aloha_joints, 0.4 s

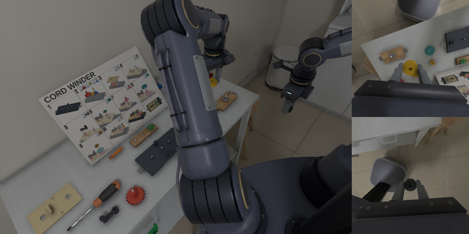R joints 39 35 54 124 -60 58 -156, 365 -195 122, 0 0 -100, 51 -86 0, 31. L joints -15 50 12 76 -30 66 50, 536 40 171, 0 0 -100, -20 98 0, 38. Torso joints 523. Base. Camera -92 274 696, 67 -8 -74, -20 -98 -8
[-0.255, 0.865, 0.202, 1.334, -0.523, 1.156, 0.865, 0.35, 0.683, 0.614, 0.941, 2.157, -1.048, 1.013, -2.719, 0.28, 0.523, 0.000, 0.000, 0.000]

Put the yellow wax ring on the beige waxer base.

[-0.376, 1.092, 0.195, 1.019, -0.510, 1.252, 0.897, 0.30, 0.683, 0.614, 0.941, 2.157, -1.048, 1.013, -2.720, 0.01, 0.523, 0.000, 0.000, 0.000]
